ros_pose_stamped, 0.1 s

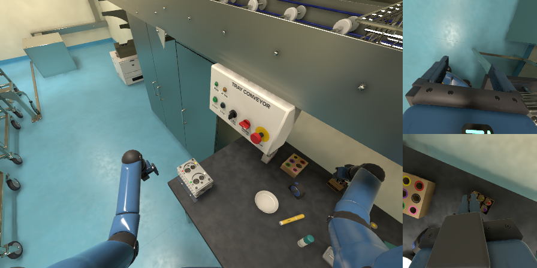R 549 -678 79, 44 -17 -88, -36 -93 0, 7. L 559 275 47, 15 -2 -99, 58 -81 11, 94. Base. Camera 110 -1 859, 68 0 -73, 0 -100 0
right_pose: {position: {x: 0.5487, y: -0.6779, z: 0.0785}, orientation: {x: 0.954, y: -0.176, z: 0.239, w: 0.044}}
right_gripper: {position: 0.0069}
left_pose: {position: {x: 0.5594, y: 0.2750, z: 0.0470}, orientation: {x: 0.949, y: 0.307, z: 0.068, w: 0.034}}
left_gripper: {position: 0.0940}
base: {forward: 0.0000, left: 0.0000, turn_left: 0.000}

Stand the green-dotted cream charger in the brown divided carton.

right_pose: {position: {x: 0.5485, y: -0.6778, z: 0.0787}, orientation: {x: 0.954, y: -0.176, z: 0.239, w: 0.044}}
right_gripper: {position: 0.0219}
left_pose: {position: {x: 0.5593, y: 0.2751, z: 0.0471}, orientation: {x: 0.949, y: 0.307, z: 0.068, w: 0.034}}
